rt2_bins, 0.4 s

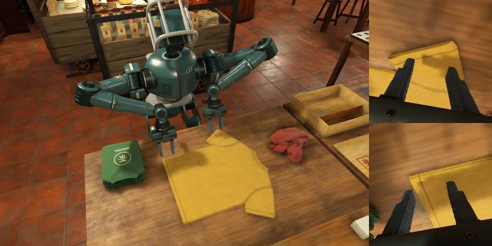R 405 -149 846, 35 -1 -94, 2 100 0, 45. L 332 137 845, 35 0 -94, 0 100 0, 45. Base. Camera 1102 -277 1691, -70 22 -68, 32 95 -2

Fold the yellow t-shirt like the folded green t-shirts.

0 128 129 120 128 128 128 151 128 129 120 128 128 130 151 128 128 128
